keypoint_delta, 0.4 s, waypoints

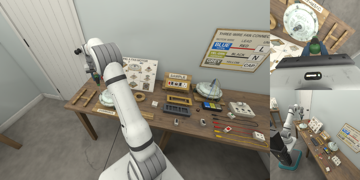R -292 485 655, -1 100 1, -94 -1 -35, 31. Base. Head -35 43. Camera 706, 0 68 74, 100 0 0

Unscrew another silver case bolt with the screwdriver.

R500485500493500489507500510 B500500500
